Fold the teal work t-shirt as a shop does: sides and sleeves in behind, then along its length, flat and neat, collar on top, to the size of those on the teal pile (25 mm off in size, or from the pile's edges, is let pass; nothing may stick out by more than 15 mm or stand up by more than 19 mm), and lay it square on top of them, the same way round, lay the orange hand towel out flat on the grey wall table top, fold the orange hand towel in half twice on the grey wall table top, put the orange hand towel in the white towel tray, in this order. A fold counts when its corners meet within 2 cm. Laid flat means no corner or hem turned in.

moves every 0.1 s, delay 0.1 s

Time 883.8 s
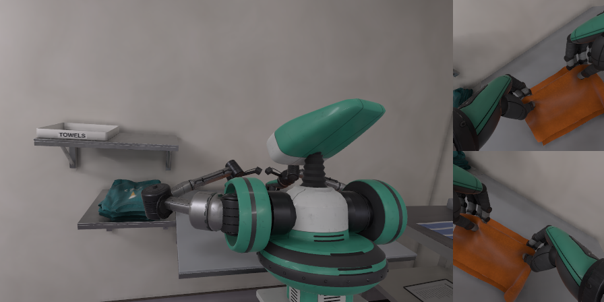C511 R558610529479598501478494597004t515541622i519559625m504559625r488553621l472556609e656585492 L523612521519598507512505401003t518458623i522439626m503441625r488447620l473444609e451585441

R500484500 L500483499499499499500i498519492e500490503
R500483500499499500500 L500483499
R500484500499499500500 L500484499499499500500
R500483501499499500500 L501484499499498500500
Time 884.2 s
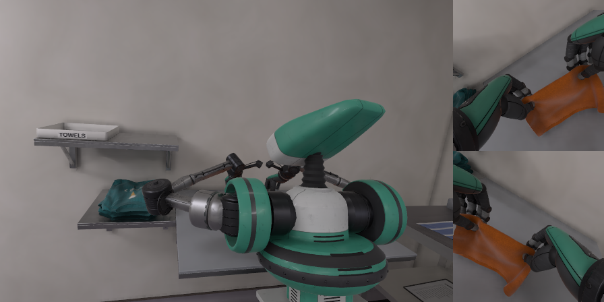C511 R558604529479598499477496597003t515541622i519559625m504559625r488553621l472556609e655582494 L523605521520598506513504401003t517458623i521439625m503441625r488447620l473444609e451582443

R500484501499498500500 L501484498
R500484500 L500484497499498500500
R500485500499498500500 L500484497
R500486500 L500487497499498500500
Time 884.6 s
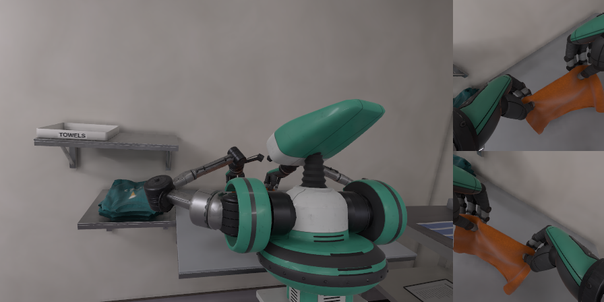C511 R557597529479598497475497597003t515541622i519559625m504559625r488553620l472556609e654579494 L523599520519598506516503401003t517458623i521439625m503441625r488447620l473444609e452579445

R500489500500498500500 L501490498
R500493499 L500493499
R500495500 L500495499
L500497499500499500500
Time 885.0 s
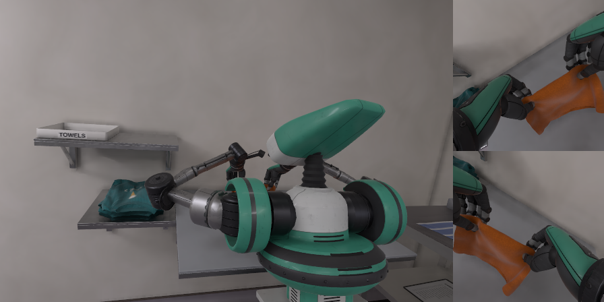C511 R558593529479598497473498596003t516541622i519559625m504558625r488553620l472556609e654578495 L523595520519598505517502401003t517458623i521439625m503441625r488447620l473444609e453578446

hold
hold
hold
hold
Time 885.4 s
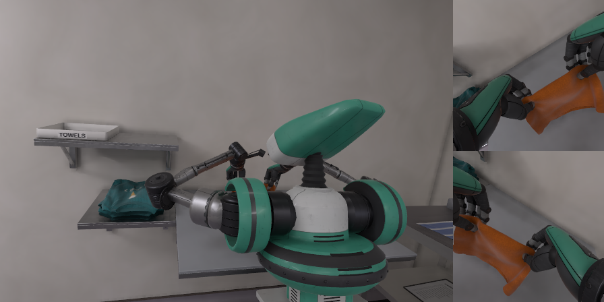C511 R557593529479598497473498596003t516541622i519559625m504558625r488553620l472556609e654578495 L523594520519598506518502402003t517458623i521439625m503441625r488447620l473444609e453577446

hold
hold
hold
hold
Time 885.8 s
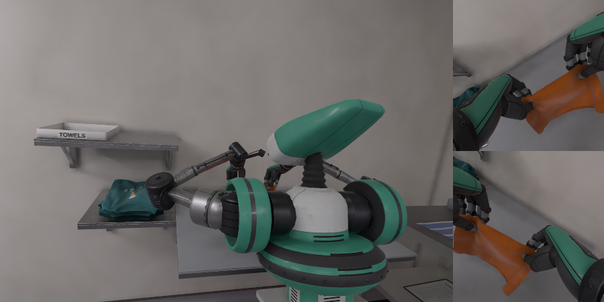C511 R557593529479598497473497596003t516541622i519559625m504558625r488553620l472556609e654578495 L523594520519598506518502402003t517458623i521439625m503441625r488447620l473444609e453577446

hold
hold
hold
hold
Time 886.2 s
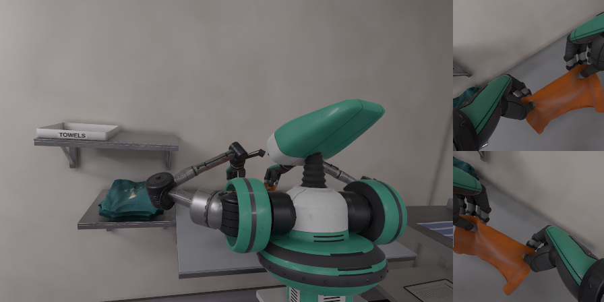C511 R557593529479598497473498596003t516541622i519559625m504558625r488553620l472556609e654578495 L523595520519598506518502402003t517458623i521439625m503441625r488447620l473444609e453577446

hold
hold
hold
hold
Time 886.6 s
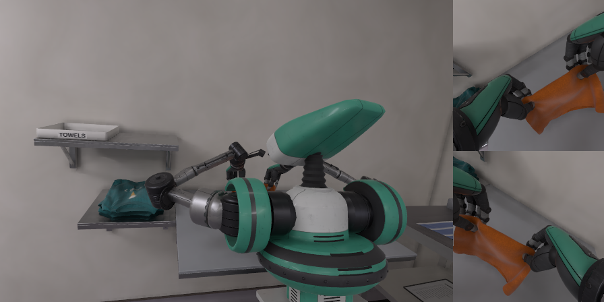C511 R557593529479598497473498596003t516541622i519559625m504558625r488553620l472556609e654578495 L523595520519598506518502402003t517458623i521439625m503441625r488447620l473444609e453577446

hold
hold
hold
hold
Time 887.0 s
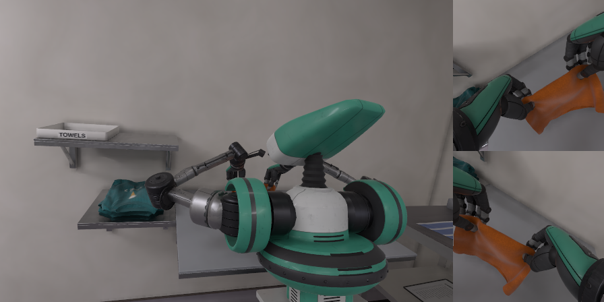C511 R557593529479598497473498596003t516541622i519559625m504558625r488553620l472556609e654578495 L523595520519598506518502402003t517458623i521439625m503441625r488447620l473444609e453577446

R500501500 L500501500
R500503500 L500503501
R500506502499500499500 L499506502500501500500
R499507503 L499508503
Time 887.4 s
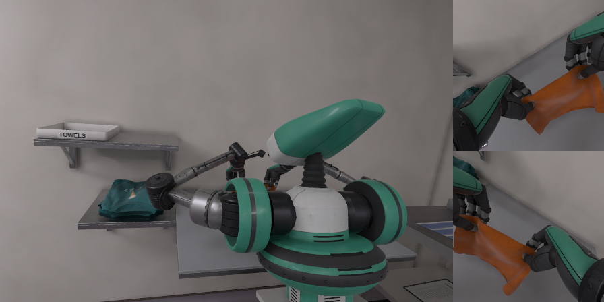C511 R557594529479598497473498596003t516541622i519559625m504558625r488553620l472556609e654578495 L523595520519598506518502402003t517458623i521439625m503441625r488447620l473444609e453578446

R498508506 L498509505499501500500
R498509509499499500500 L498508508
R498508512498499500500 L498507511498500500500
R498507514498500499500 L498507514498500499500
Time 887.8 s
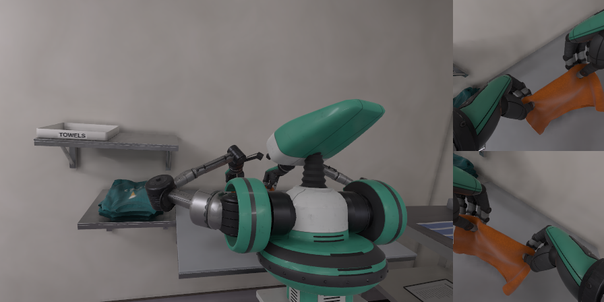C511 R557597532480598495472499596003t516541622i519559625m504558625r488553620l472556609e653579495 L522599522519598504516501401003t517458623i521439625m503441625r488447620l473444609e453579446

R497506514498500499500 L497507515497500499500
R497506514498500499500 L497507515
R497506514498500500500 L497506514498500500500
R497506514498500500500e494499503 L497506514498501500500
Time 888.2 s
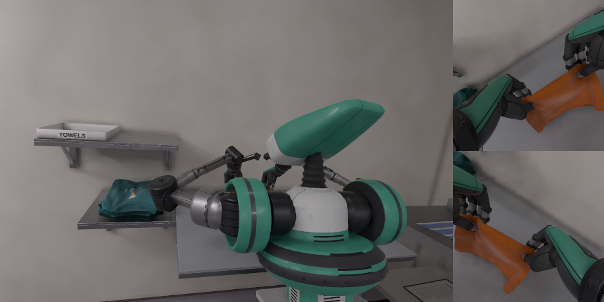C511 R555600538482598492472503596003t516541622i519559625m504558625r488553620l472556609e650580496 L521602528520598501516497401003t517458623i521439625m503441625r488447620l473444609e455580448

R497506514498499500500 L497505514498501500500
R498506514498499499500 L497506514498500500500e505498506
R498506513498500499500 L497506514498500499500
R497506513498500500500 L497506513498500499500i499519493
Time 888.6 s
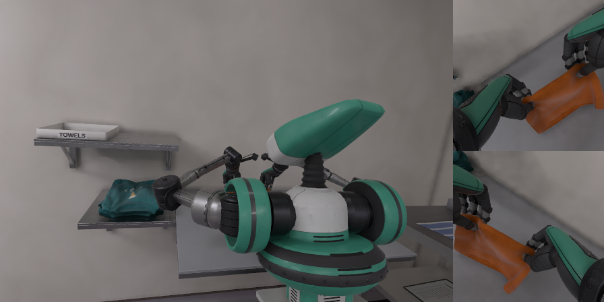C511 R554603543482598488471506595003t516541623i519559625m504558624r488552620l472556609e647580497 L520604534521598497515494401003t517458623i521439625m503441625r488447620l473444609e457581451

R497507513498500500500 L498507512497501499500
R498508512497500500500 L498508512
R498508512497500499500 L498509512498500500500
R498508512498499499500 L498509512498500500500
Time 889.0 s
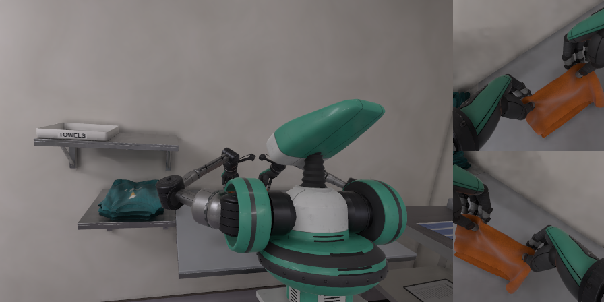C511 R553606548483597484471510595003t516540623i519559625m504558624r488552620l472556609e644581498 L519608539522597494514491401003t517458623i520439625m503441625r488447620l473444609e460581454

R497509511498499499500i501482493 L497508512497500500500i500519492m501509496
R498510511498500500500 L497509511497500500500
R498510510498500500500t503528486i500482493 L498510511497501500500
R498510510498500499500 L498510510498501499500
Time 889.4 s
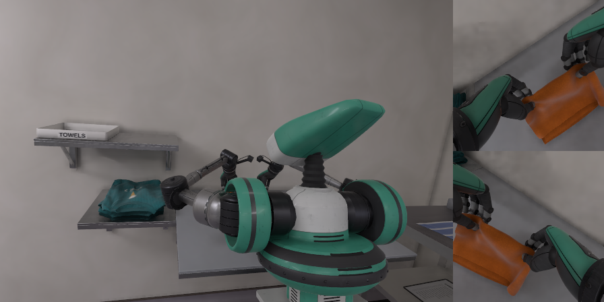C511 R552610553484597481470513594003t517540623i523558625m504558624r488552620l472556609e640582499 L518611544522597490514486402003t518458623i522440625m503441625r488447620l473444609e463582457

R498510510497499499500t502529486 L498510510498500499500
R497509510497499499500r500499500 L498510510498500500500
R498509511497500500500 L498510511497501500500
R498510510498500500500m500491497l500499500 L498510510497501500500
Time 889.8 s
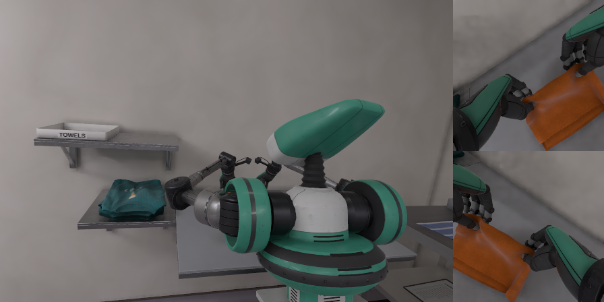C511 R551614557486596477469518593003t517541623i522559625m505558625r488552620l472556609e636583500 L517616548523596486513483402003t518458623i522440625m503441625r488447620l473444609e465583459

R499510510498500499500r500498499 L498510510497500499500
R498510509497499499500 L499510509497500499500
R498510510t502530485i497481493m500491496 L498510509497500499500
R498510510497500500500r500499500 L498511510497501500500
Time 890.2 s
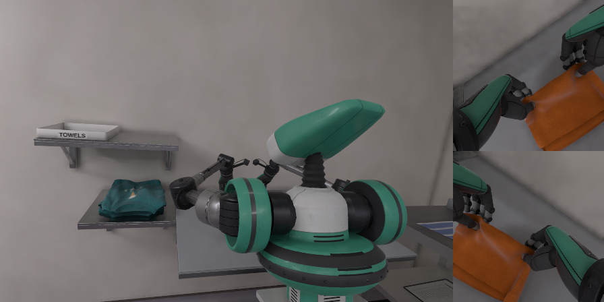C511 R550618561487595473469522592003t517540623i522559625m504558625r488551620l472555609e632584501 L516620552524595481512478403003t518459623i522440625m503442625r488447620l473444609e469584462

R498510510497500499500 L498511510498501500500
R498510509497499499500i500481492m501490496l500499500 L499510510498500500500
R498511509498499499500t504531484r500499500 L498510509497500500500
R498510508498500500500 L498510509
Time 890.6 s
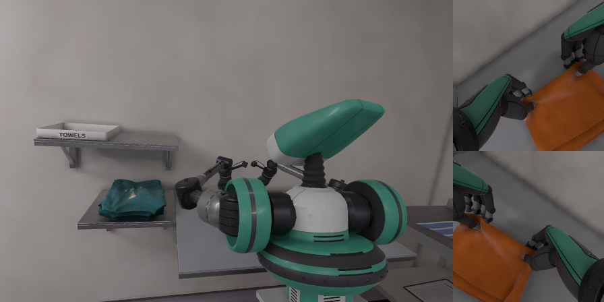C511 R549622565488594469468526591003t515540624i519558626m504557625r488551620l472554609e626584502 L515624556524594478511474404003t518459623i522440625m503442625r488447620l473444609e473585465

R498509507498500500500 L498509507498501499500
R499507506r500498499 L499508505
R499505504499500499500i500481492 L499505504499500500500
R500503502 Ll500501500
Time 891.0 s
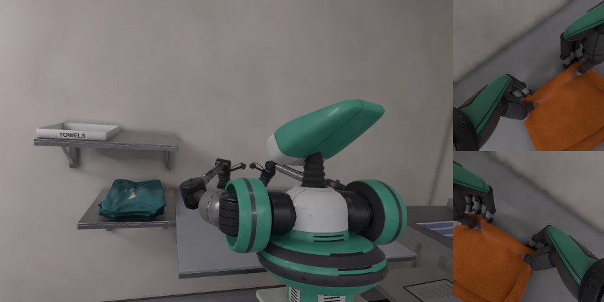C511 R548626568488593466468529590003t516540624i519558626m504557625r488550620l472554609e621585502 L514628559525593475510472405003t518459623i522440625m503442625r488447620l473444609e478586467

L500500501
hold
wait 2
R501498499 L500499499
R501497498501500500500 L500497498
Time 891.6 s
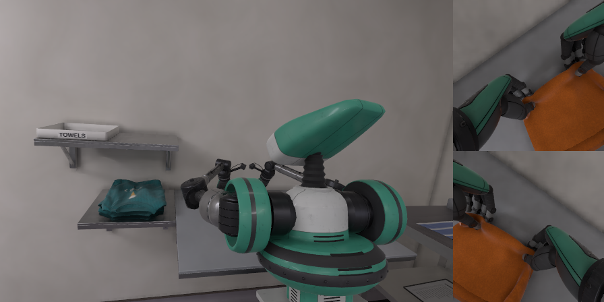C511 R548626568489593466468529590003t515540624i517558625m504557625r488550620l472554609e620585502 L514628559525594475510471405003t518459623i522440625m503442625r488447620l473445609e479586468

R501494496 L501494495
R501492493502500501500e512497500 L501490493501500500500
R502488491502501501500 L502487490502500500500
R503486489503501501500 L502486489503499500500e485495492
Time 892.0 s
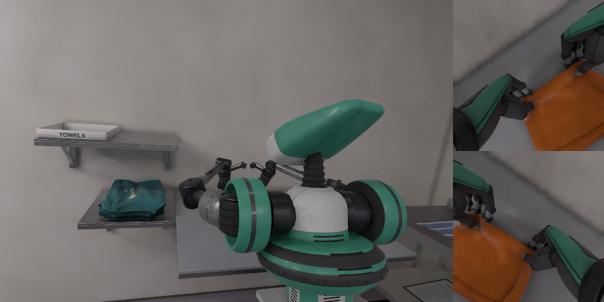C511 R549624566488594468468527591003t515540624i517558625m504557625r488550620l472554609e623585502 L515626557525594476511472404003t518459623i522440625m503442625r488447620l473445609e477585467

R503484488503501501500 L503485487503499500500
R503485488503500501500 L502485487503499500500
R502485487503500501500 L502485487504500500500
R502486487504501501500 L503485487504500501500
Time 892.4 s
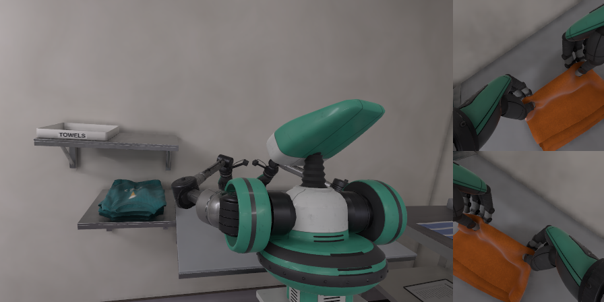C511 R550618562486595472468522592003t515540624i517558625m504557625r488550620l472554609e630584501 L516620552525595480512477403003t518459623i522440625m503442625r488447620l473445609e471584463

R503485486504501501500 L503485487503499501500
R503486486503501501500 L503485487503499501500
R503486486503500501500 L502486486503500500500
R503486487503500501500 L502486486504500500500
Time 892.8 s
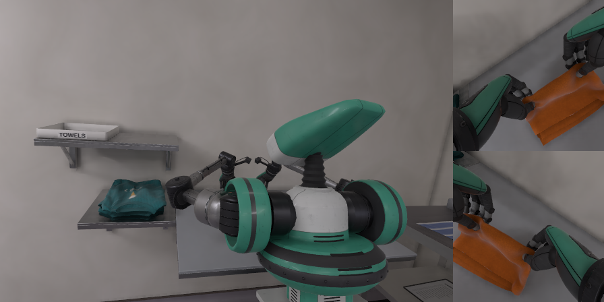C511 R551613557484596478470517594003t515540623i517558626m504557625r488550620l472554609e636583500 L517614547523596486513482402003t518458623i522440625m503442625r488447620l473445609e466583460

R503486486503500500500i503480492 L502486486503499500500
R503486486503501500500 L503486486503499501500
R503487486503501501500 L503486486503500501500
R503487486503501501500l500499500 L503487486503500501500
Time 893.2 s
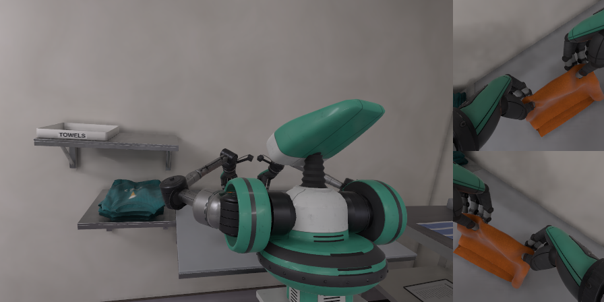C511 R552607551484597483470512595003t517540624i523558626m504557625r488549620l472554609e641582499 L518609542522597491514487402003t518458623i522440625m503442625r488447620l473445609e462582456

R503489488e509494497 L502489488503500500500
R502491490502500500500t502531484 L502491490
R501494493 L501494493501500500500
R501497496 L501497496
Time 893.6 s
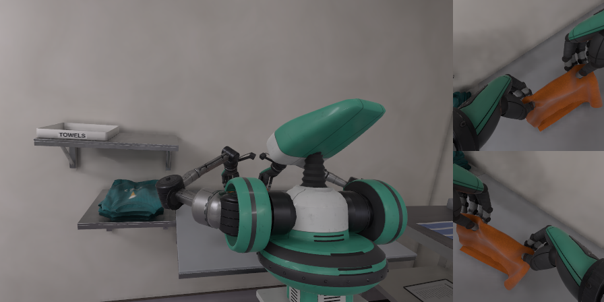C511 R553603547482598486471508595003t517541624i524558626m504558626r488549620l472553609e644580498 L519605538522597494515491401003t518458623i522440625m503441625r488447620l473445609e460581453

L501498498
R500499499
hold
hold
R500499500
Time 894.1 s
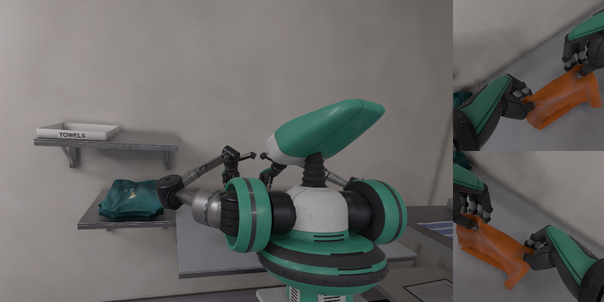C511 R554603546483597486471508595002t517541624i524558626m504558626r488549620l472553609e645580498 L519604537522597495515491401003t518458623i522440625m503441625r488447620l473445609e459581453

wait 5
R500499499
hold
hold
R500499500
hold
R500498499 L500499499
R500497497499500500500 L501497497499500500500
R501494495497500500500 L501494494497500499500
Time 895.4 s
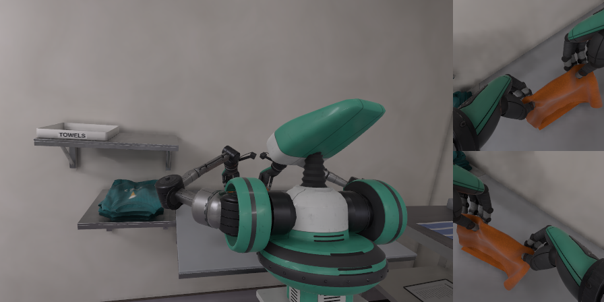C511 R553603546483597486471508595002t517541624i524558626m504558626r488549620l472553609e645580498 L519604537522597494515491401003t518458623i522440625m503441625r488447620l473445609e459581453

R502492492494499499500 L502492491494501499500
R502490489492498498500m500489495 L503490489493502499500
R502490488491498498500 L503490488491502499500
R502491488491498498500 L503491488491502498500
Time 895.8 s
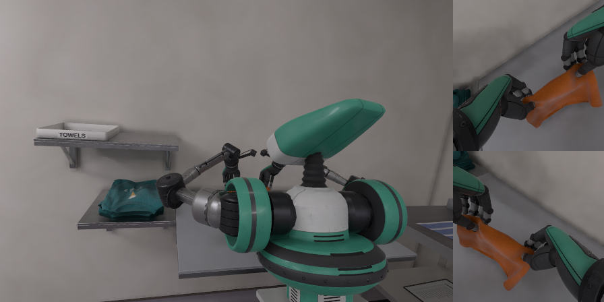C511 R554600543484597479470515594002t517540624i524558626m504557625r488549620l472553609e644579499 L520602533523597488513484402003t518458623i522440625m503442625r488447620l473445609e460579454

R502492488490498497500 L502492488490502498500
R502493489491498498500 L502494490492502499500
R501495492494499498500t502532484 L502495493494501499500e502493503
R501497496497499499500 L501497496496500499500
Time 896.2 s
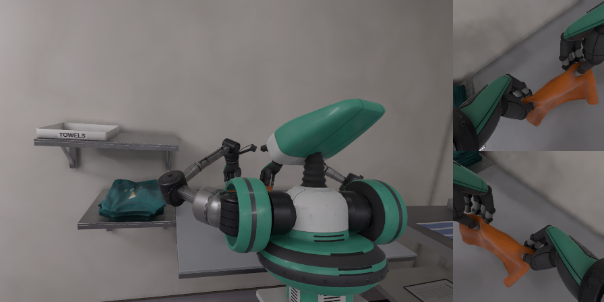C511 R555597538488594467468528590002t517540624i524558626m503556625r488549620l472553609e642577499 L521599528525594475510472404003t518459623i522440625m503442625r488447620l473445609e461577456

L500498498498500500500
R500499500499500500500
hold
hold
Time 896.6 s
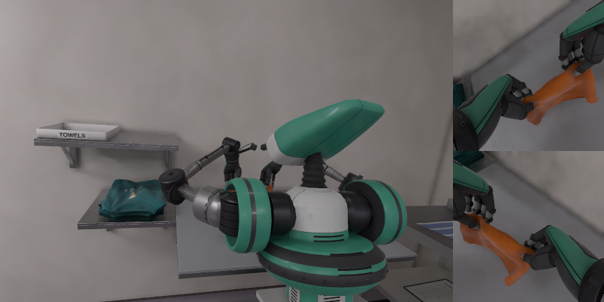C511 R555596537489593464468531589002t517540624i524558626m503556625r488549620l472553609e641576500 L522598527525593472510469405003t518459623i522440625m503442625r488447620l473445609e461576456

hold
hold
hold
hold
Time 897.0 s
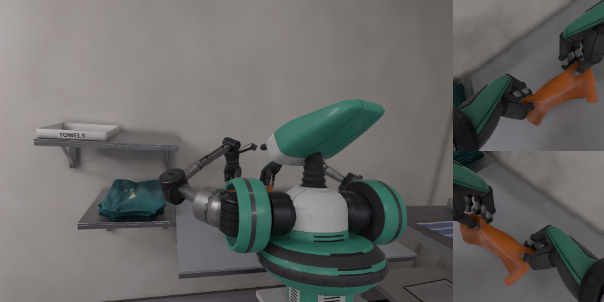C511 R555596537489593464468531589002t517540624i524558626m503556625r488549620l472553609e641576500 L522598527525593472510469405003t518459623i522440625m503442625r488447620l473445609e461576456

hold
hold
hold
hold
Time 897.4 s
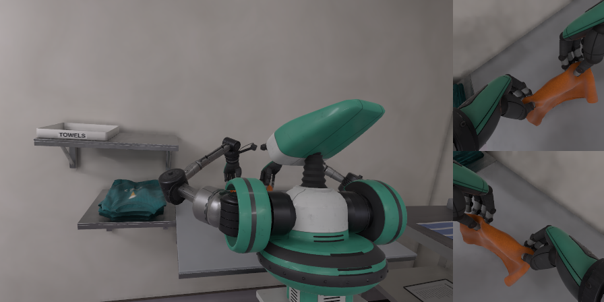C511 R555596537489593464468531589002t517540624i524558626m503556625r488549620l472553609e641576500 L522598527525593472510469405003t518459623i522440625m503442625r488447620l473445609e461576456

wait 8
R500500499 L500501499499500500500
R500502499499500500500 L500502499
R500504499 L500504499498501500500
R500504499498499499500 L500504500498501499500
R501504499498499499500 L500504500
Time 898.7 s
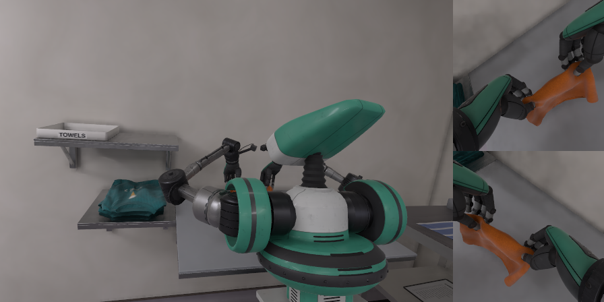C511 R555597536489592463468532589002t517540624i524558626m503556625r488549620l472553609e641577500 L522599527525592470509467406003t518459623i522440625m503442624r488447620l473445609e461576456

R500503499 L500503499498500500500
hold
R500500499
hold
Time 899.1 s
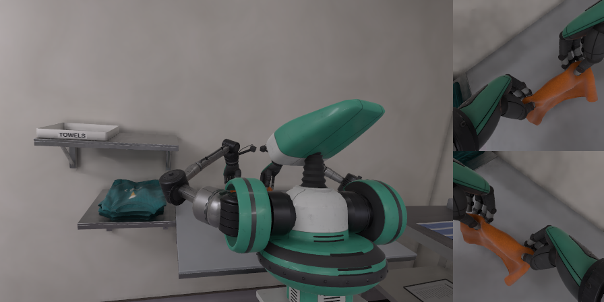C511 R555598536490592461467534588002t517540624i524558626m503556625r488549620l472553609e640577500 L522600527526591468509465407003t518459623i522440625m503442624r488447620l473445609e462577456

hold
hold
hold
hold
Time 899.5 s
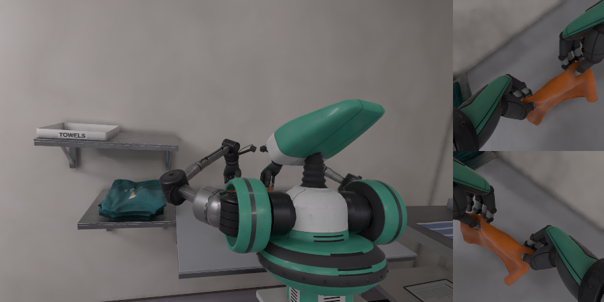C511 R556598536490592461467534588002t517540624i524558626m503556625r488549620l472553609e641577500 L522600527526591468509465407003t518459623i522440625m503442624r488447620l473445609e462577456

R500499501 L500499501
R500499502499500500500 L500499502
R499499504 L499500504
R499500506 L499500506
R499500508 L499499508501500499500
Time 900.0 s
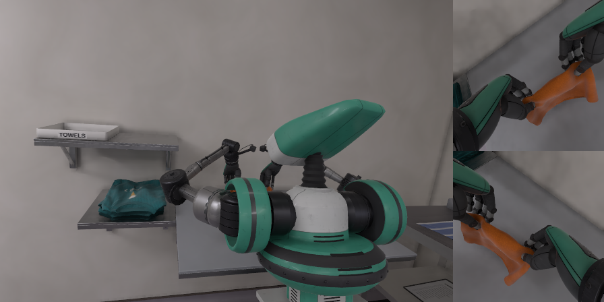C511 R555598537490591460467535588002t517540624i524558626m503556625r488549620l472553609e640577500 L521600528526591468509465407003t518459623i522440625m503442624r488447620l473445609e462577457

R498500509 L499499509
R498499509 L498500510
R498500509 L497500510
R498500510 L498500510
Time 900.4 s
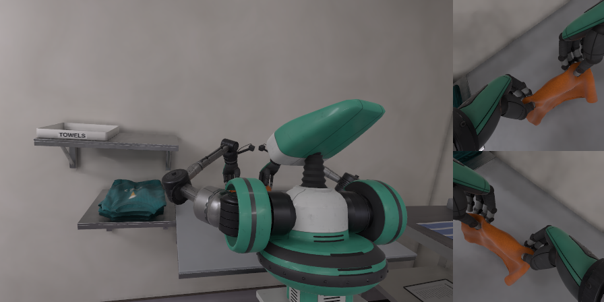C511 R555598541490591460467535588002t517540624i524558626m503556625r488549620l472553609e638577501 L521600532526591469509466406003t518459623i522440625m503442624r488447620l473445609e464577458

R498500510 L498500510
R498500509 L498500509
R499501508e496495501 L498500507
R499500505 L500500505
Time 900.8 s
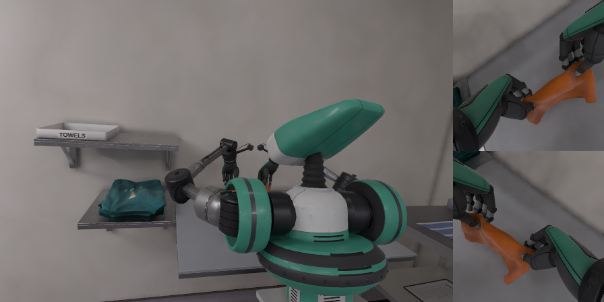C511 R554599545490591460467535588002t517540624i524558626m503556625r488549620l472553609e635577501 L519600536526591469509466406003t518459623i522440625m503442624r488447620l473445609e466576460

R499499503 L500500503
hold
hold
hold
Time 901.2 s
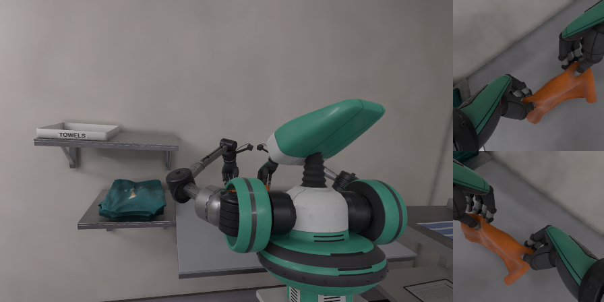C511 R553599546490591460467535588002t517540624i524558626m503556625r488549620l472553609e634575501 L519601537526591469509466406003t518459623i522440625m503442624r488447620l473445609e467576461

hold
hold
hold
hold
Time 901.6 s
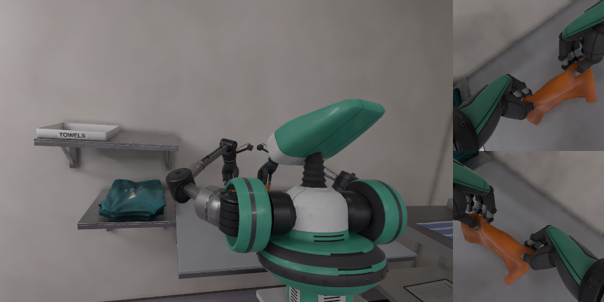C511 R553599546490591460467535588002t517540624i524558626m503556625r488549620l472553609e634575501 L519601537526591469509466406003t518459623i522440625m503442624r488447620l473445609e466576461

hold
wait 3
R500501500 L500500500
R500502500 L500501501
R500504501 L500504501
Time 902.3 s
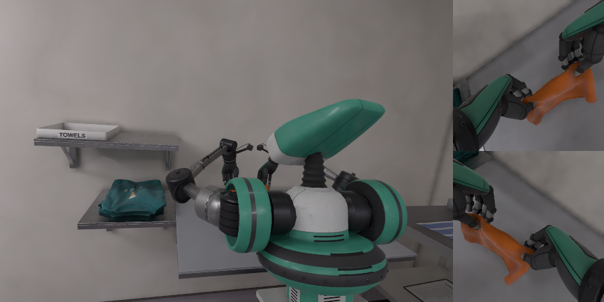C511 R553599546490591460467535588002t517540624i524558626m503556625r488549620l472553609e634575501 L519601537526591469509466406003t518459623i522440625m503442624r488447620l473445609e466576461

R500506501 L500506501499501501500
R499507502 L499507501
R499508502 L499508502
R499508502 L499509502
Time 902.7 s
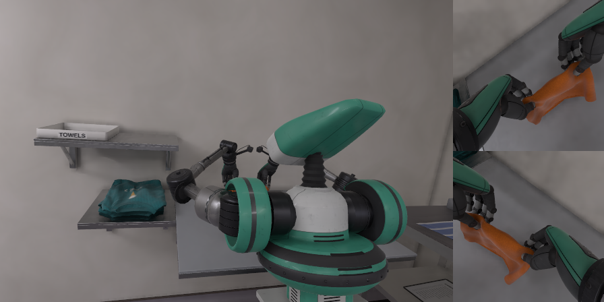C511 R553602547490591460467535588002t517540624i524558626m503556625r488549620l472553609e634577501 L519603538525591468508465407003t518459623i522440625m503442624r488447620l473445609e467577461

R500509502 L499509502
R500508502 L500508502
R500507502 L500507502
R500505501 L500505502
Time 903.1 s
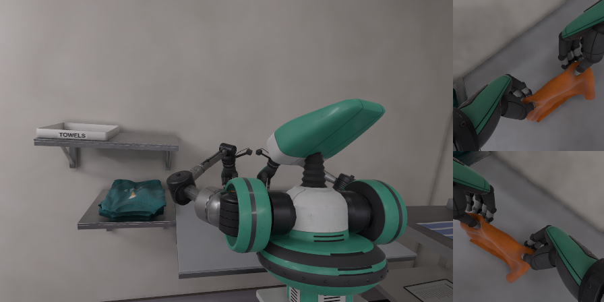C511 R553605548490591460467535588002t517540624i524558626m503556625r488549620l472553609e634578501 L519607539525591468508465407003t518459623i522440625m503442624r488447620l473445609e467579461

R500503500
R500501500 L500501500
hold
hold
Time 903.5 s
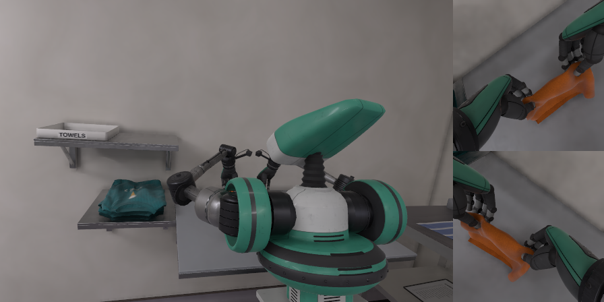C511 R553606548490591460467535588002t517540624i524558626m503556625r488549620l472553609e634579501 L519608539525591468508465407003t518459623i522440625m503442624r488447620l473445609e467579461

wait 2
R500500500 L500500500500499500500
R500501501 L500501500
R499502503501499500500 L500502501500499500500
R499504504501498500500 L499504502500498500500
R499505506501498500500 L499506503501497500500
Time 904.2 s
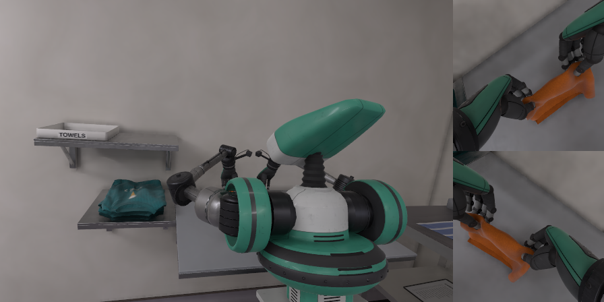C511 R553607549490591461467534588002t517540624i524558626m503556625r488549620l472553609e634579501 L519609539526591469509466407003t518459623i522440625m503442624r488447620l473445609e467579461

R499507507501498500500 L499507504501497499500
R498507508501497500500 L499507505501497499500
R498507509 L499507505501497500500
R498507509501498500500 L499507505501497501500
